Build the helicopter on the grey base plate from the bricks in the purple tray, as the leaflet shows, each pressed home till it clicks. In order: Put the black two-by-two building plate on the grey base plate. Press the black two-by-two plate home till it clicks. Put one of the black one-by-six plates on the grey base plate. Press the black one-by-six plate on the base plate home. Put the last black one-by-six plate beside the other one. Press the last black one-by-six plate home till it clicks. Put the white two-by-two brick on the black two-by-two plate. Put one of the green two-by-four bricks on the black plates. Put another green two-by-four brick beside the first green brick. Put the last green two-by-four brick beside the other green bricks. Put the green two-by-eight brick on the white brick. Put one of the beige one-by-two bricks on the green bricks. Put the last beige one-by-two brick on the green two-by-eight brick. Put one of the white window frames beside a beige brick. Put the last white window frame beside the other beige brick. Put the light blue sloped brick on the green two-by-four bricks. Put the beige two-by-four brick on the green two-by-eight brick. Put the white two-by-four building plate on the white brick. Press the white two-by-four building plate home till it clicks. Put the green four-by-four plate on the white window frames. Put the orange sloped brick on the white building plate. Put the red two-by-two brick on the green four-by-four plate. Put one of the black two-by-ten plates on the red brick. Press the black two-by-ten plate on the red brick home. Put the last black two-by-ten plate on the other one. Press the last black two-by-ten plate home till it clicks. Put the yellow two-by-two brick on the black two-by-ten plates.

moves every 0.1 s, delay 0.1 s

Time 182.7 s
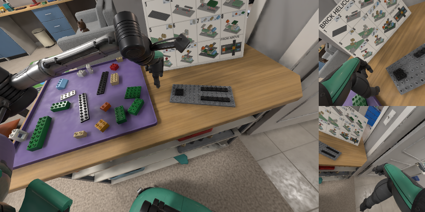C552 R593516253499600500535500594096t515488623i521606624m504606625r487607622l472604602e621524178 L486570334500600501481501402024t516482624i516428625m506456573r490460565l479461559e397534286

L448497520m500500501r500500501l500500501
L448497521500500500500
L448498521
L447497520
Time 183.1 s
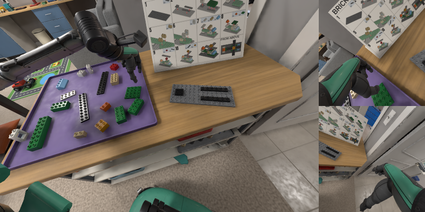C552 R593516253499600500535500594096t515488623i521606624m504606625r487607622l472604602e621524178 L466569342500600500482500402028t515483624i515423625m506456574r490460566l478461560e387531276

L447497520
L448497520
L448498520
L448498520
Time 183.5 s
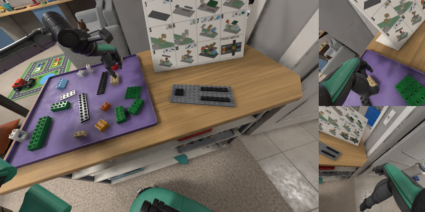C552 R593516253500600500535500594096t515488623i521606624m504606625r487607622l472604602e621524178 L444568351500600500481500402028t515483624i515423625m506456574r490460566l478461560e380528265

L448497521
L448497521
L447497520500499500500
L448497520
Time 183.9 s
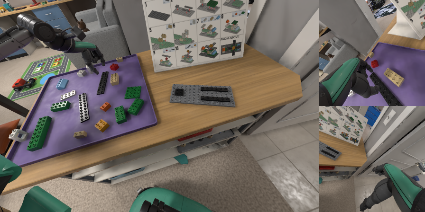C552 R593516253500600500535500594096t515488623i521606624m504606625r487607622l472604602e621524178 L421567360500600500481500402028t515483624i515423625m506456574r490460566l478461560e378526260

L448498520
L450499520
L453501519
L461506515
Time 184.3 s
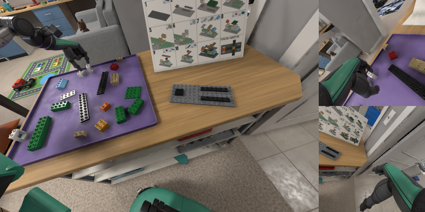C552 R592516253500600500535500594096t515488623i521606624m504606625r487607622l472604602e621524178 L399566368501600500482500402028t515483624i515423625m506456574r490460566l478461560e379527262

L470512511
L483514506
L494513502
L499508500
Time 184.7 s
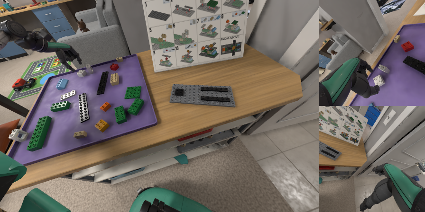C552 R593516253500600500535500594096t515488623i521606624m504606625r487607622l472604602e621524178 L386570373501600500482500402028t515483624i515423625m506456574r490460566l478461560e381529266

hold
hold
hold
hold
L501504499500501500500
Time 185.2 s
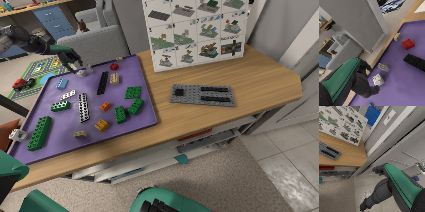C552 R593516253500600500535500594096t515488623i521606624m504606625r487607622l472604602e621524178 L385572373500600500482500402028t515483624i515423625m506456574r490460566l478461560e381529266

L501508499501502500500
L500511499
L500512500
L500511500500501500500
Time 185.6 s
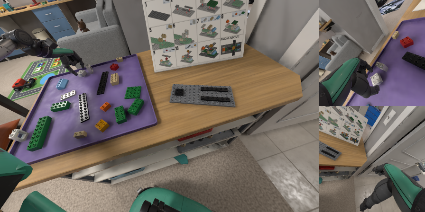C552 R593516253500600500535500594096t515488623i521606624m504606625r487607622l472604602e621524178 L385576373500600501480501402028t515483624i515423625m506456574r490460566l478461560e381529266

L500507500
L500503500
hold
hold
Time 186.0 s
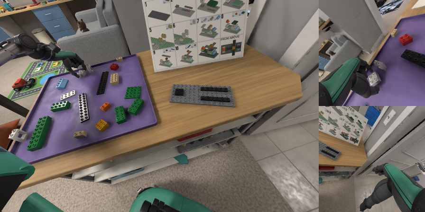C552 R593516253500600500535500594096t515488623i521606624m504606625r487607622l472604602e621524178 L385579373500600501480501402028t515483624i515423625m506456574r490460566l478461560e381529266

Lt500496500i500503500
Lt500494500i500505500
hold
Lt500495500i500505500
Lt499496500i499505500
Lt499496500i499505500
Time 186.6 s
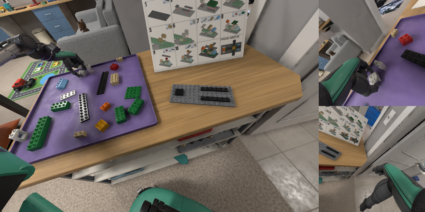C552 R593516253500600500535500594096t515488623i521606624m504606625r487607622l472604602e621524178 L385579373500600501480501402020t516477624i516428625m506456574r490460566l478461560e381529266

Lt500496500i500505500
Lt501494499i501507499
Lt502480494i503520494m500500498r500500497l501500498
Lt503467487i505532486m500500497
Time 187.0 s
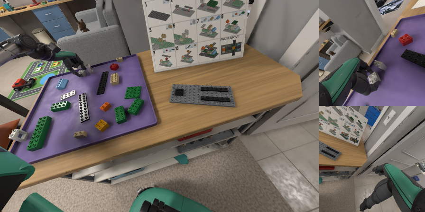C552 R593516253500600500535500594096t515488623i521606624m504606625r487607622l472604602e621524178 L385579373500600501480501402015t515474625i515432626m506457574r490460566l478461560e381529266

Lt504464484i506535483m500500497r500500497l501500497
Lt504464484i505536483m500500497r500500497l501500497
Li504536483m500500497r500500497
Lm500500497r500500497l500500498
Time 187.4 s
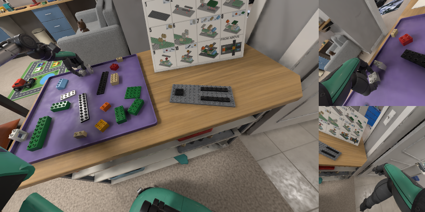C552 R593516253500600500535500594096t515488623i521606624m504606625r487607622l472604602e621524178 L385579373500600501480501402013t514472624i516433625m506456569r490460562l479461556e381529266

Lt506464484m500500497r500500497l500500498
L500498500
L500492500m500500497r500499497l500499498
L500484500
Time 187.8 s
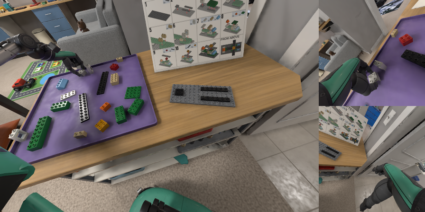C552 R593516253500600500535500594096t515488623i521606624m504606625r487607622l472604602e621524178 L385578373500600501480501402013t515473624i515433625m507456567r490460559l479461554e381529266

L502476499500501500500
L505471498500502500500i507535484m500499498r500499499l500499498
L514471494500505500500
L524474490500509500500
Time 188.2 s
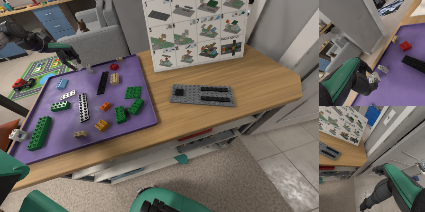C552 R593516253500600500535500594096t515488623i521606624m504606625r487607622l472604602e621524178 L388567372500600501476501403013t515473624i515433625m507456564r490459557l478459551e381528265

L536484485499513500500m500499499r499499499l500499499
L545492482499515500500
L550499480500517500500
L551502480500518500500
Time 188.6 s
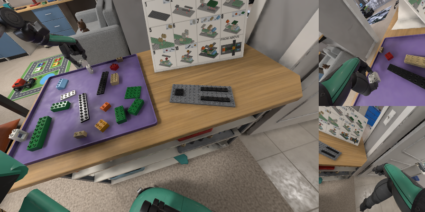C552 R593516253500600500535500594096t515488623i521606624m504606625r487607622l472604602e621524178 L404562366500600501459501409014t515473624i515433625m507455563r490458556l478458551e380527263

L552503479499518499500
L553503479499518499500
L552503479499518499500
L552503479499519499500
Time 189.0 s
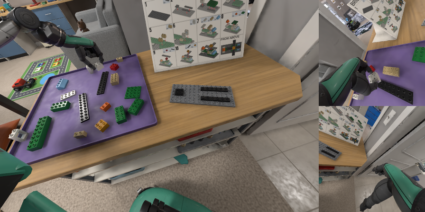C552 R593516253500600500535500594096t515488623i521606624m504606625r487607622l472604602e621524178 L429563356500600501434500425014t515473624i515433625m507455563r490458556l478458551e379527263

L552502479499518499500
L552502480500518499500
L552502480500518500500
L552502479500518500500e511507519
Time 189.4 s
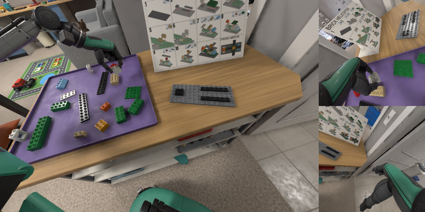C552 R593516253500600500535500594096t515488623i521606624m504606625r487607622l472604602e621524178 L451564348500600501416500446014t515473624i515433625m507455563r490458556l478458551e382530269

L552502479499518499500e514506522
L552502480499518499500
L552503479500518500500
L551502479500518500500
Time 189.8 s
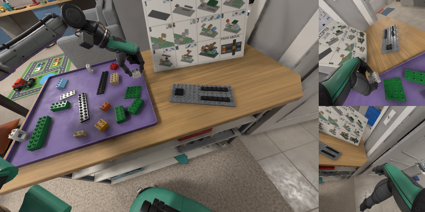C552 R592516253500600500535500594096t515488623i521606624m504606625r487607622l472604602e622524178 L474565339500600500405500470014t516473624i515433625m507455563r490458556l478458551e389533278

L551502479500518500500
L551502480500518499500
L550503481500517499500
L547504482500516500500
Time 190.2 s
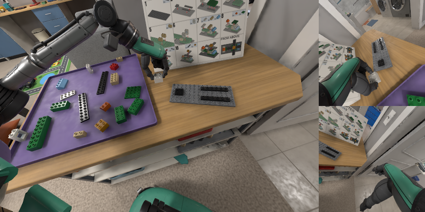C552 R592516253500600500535500594096t515488623i521606624m504606625r487607622l472604602e622524179 L493566331500600500400500494014t516473624i515433625m507455563r490458556l478458551e398537287

L539507484500514500500e529506518
L530511487500510500500e522504512
L517512493500506499500
L506512497t503464484r500499500
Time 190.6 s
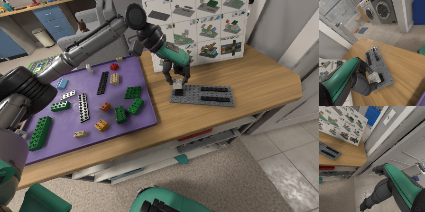C552 R593516253500600500535500594096t515488623i521606624m504606625r487607622l472604602e621524178 L509570325499600500401499512014t516473624i515433625m507455563r490458556l478458551e411540296

L500508499
hold
hold
L500499500
hold
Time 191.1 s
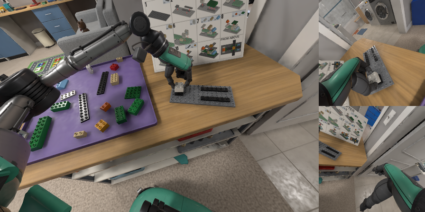C552 R593516253500600500535500594096t515488623i521606624m504606625r487607622l472604602e621524178 L509573325500600500401500513014t515473624i515433625m507455563r490457556l478458551e412542296

hold
L499501499500503500500
L498503499500506500500
L499504500500506500500
L501504501499505500500
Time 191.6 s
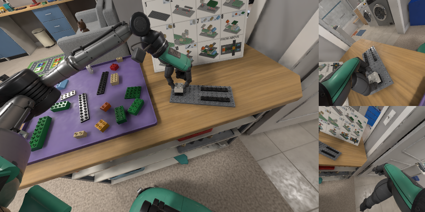C552 R593516253500600500535500594096t515488623i521606624m504606625r487607622l472604602e621524178 L509574325500600500401500517014t515473624i515433625m507455563r490457556l478458551e412542296

L501504501
L501503501500501500500
L500503501
L500504500
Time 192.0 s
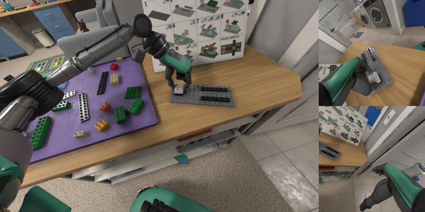C552 R593516253500600500535500594096t515488623i521606624m504606625r487607622l472604602e621524178 L509576325500600499402500522014t515473624i515433625m507455563r490457556l478458551e413543296

L500505499
L500506500
L500508500
L500509500
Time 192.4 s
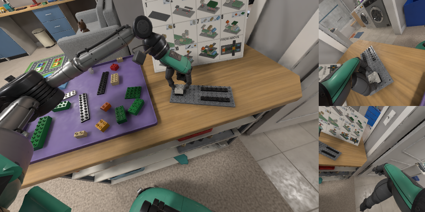C552 R593516253500600500535500594096t515488623i521606624m504606625r487607622l472604602e621524178 L510576326501600500402501522014t515473624i515433625m507455563r490457556l478458551e414543297

L499511500
L499512500
hold
L500512500
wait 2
L499507500
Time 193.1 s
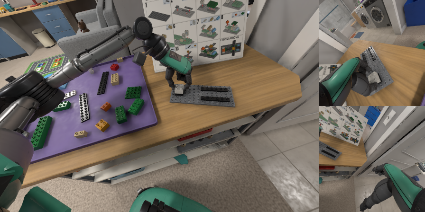C552 R593516253500600500535500594096t515488623i521606624m504606625r487607622l472604602e622524178 L510577326501600500402501522014t515473624i515434625m507455563r490457556l478458551e414544297

L499503500
L499501500
L499500499
hold
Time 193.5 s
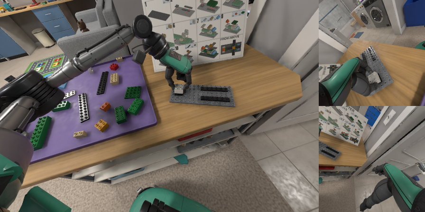C552 R593516253500600500535500594096t515488623i521606624m504606625r487607622l472604602e621524178 L509576325500600499402500522014t515473624i515434625m507455563r490457556l478458551e413543296

L500500499500501500500
L500500498
L500501498500501500500
hold
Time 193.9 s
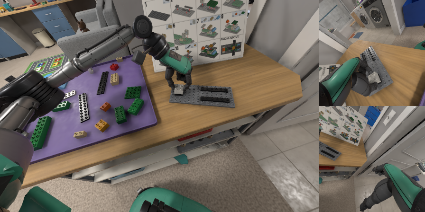C552 R593516253500600500535500594096t515488623i521606624m504606625r487607622l472604602e621524178 L509576325500600499403500523014t515473624i515434625m507455563r490457556l478458551e413543296

hold
L500503500
L500505501
L500506501500499500500
L500507501
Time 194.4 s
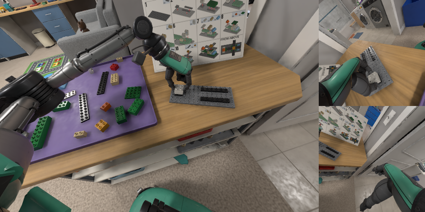C552 R593516253500600500535500594096t515488623i521606624m504606625r487607622l472604602e621524178 L510577325500600500403501523014t515473624i515434625m507455563r490457556l478458551e413544296

L500508501
L500509500
L499509500
L499510501
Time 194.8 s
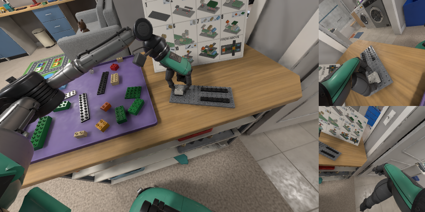C552 R593516253500600500535500594096t515488623i521606624m504606625r487607622l472604602e622524178 L510578325501600500402501522014t515473624i515434625m507455563r490457556l478458551e413544296

L500510501
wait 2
L500508501t502480494i503519494
L500506501t500499500i500501500
L500504501t500501500i500499500
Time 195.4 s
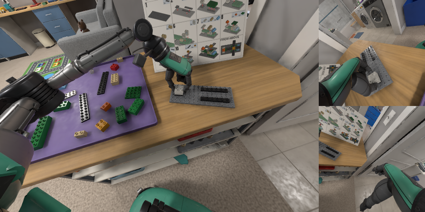C552 R593516253500600500535500594096t515488623i521606624m504606625r487607622l472604602e621524178 L510578325501600500402501522015t515474624i515434625m507455563r490457556l478458551e413544296

L499502501
hold
Lt500501500i500499500
L500497499t500508500i500492500m500501503r500501502l500501502
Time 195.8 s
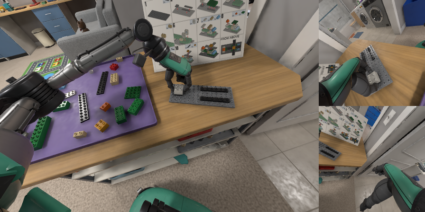C552 R593516253500600500535500594096t515488623i521606624m504606625r487607622l472604602e621524178 L509578325500600500402500522018t515476624i515431625m507455563r490457556l478458551e413544296

L500494500t500509500i500490500m500502507r500503504l500501503
L500488500t500506500i500493500m500502507r500502507l501502506
L499482499t500501500i500499500m500501507r500500504l501501504
L490478496500502500500t500498500i500502500m500500505r500500503e493489499
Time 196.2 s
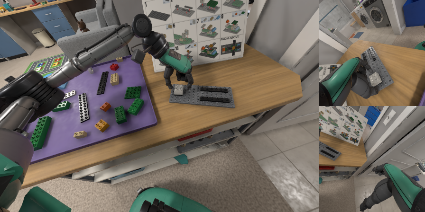C552 R593516253500600500535500594096t515488623i521606624m504606625r487607622l472604602e621524178 L509574325500600500402500522029t515484624i515422625m507457569r490460562l478460555e413544296

L478478492500504501500t501500500i500501500r500500502l500500502
L464484488500505500500
L455491484499506500500t500501500m500500501r500500502
L450496482499507500500r500500502l500500502
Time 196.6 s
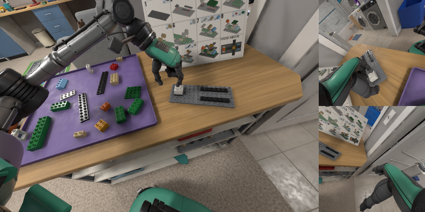C552 R592516253499600500535500594096t515488623i521606624m504606625r487607622l472604602e621524178 L498566321500600500404500528028t515483624i515424625m507457573r490459564l478460558e407539293

L450498482499507500500
L451500483499507501500
L455502484499507501500l501501501
L464508487499506500500
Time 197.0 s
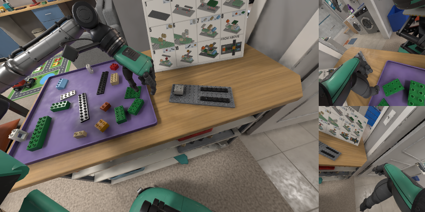C552 R592516253499600500535500594096t515488623i521606624m504606625r487607622l472604602e621524178 L477566314500600500407500537028t515483624i515424625m507457574r490459566l478460559e391535280

L473513490499504500500
L485514494
L494513498500501501500
L499508500
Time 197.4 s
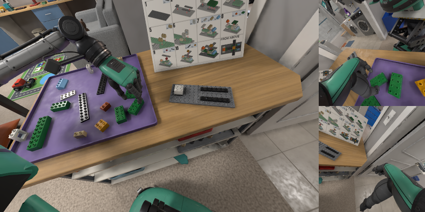C552 R593516253500600500535500594096t515488623i521606624m504606625r487607622l472604602e622524178 L468571310500600500409500542028t515483624i515424625m507457574r490459566l479461560e384532271

hold
hold
hold
L501504501
L502509502500499500500
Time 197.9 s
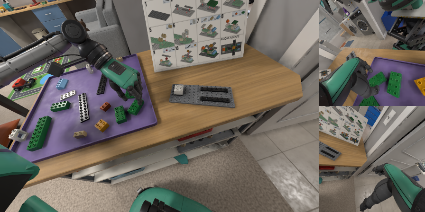C552 R592516253500600500535500594096t515488623i521606624m504606625r487607622l472604602e621524178 L468573310500600500409500542028t515483624i515424625m507457574r490459566l479461560e384532271

L502512501
L501512500
L500511500
L500508500501500499500
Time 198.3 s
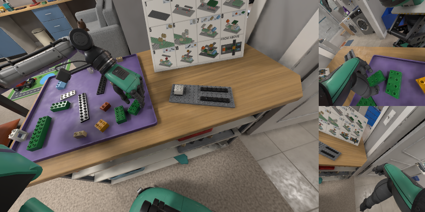C552 R592516253500600500535500594096t515488623i521606624m504606625r487607622l472604602e621524178 L468577310500600500409500541028t515483624i515424625m507457574r490459566l479461560e384533271

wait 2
L500500500
Lt500495500i500504500
hold
Li500504500
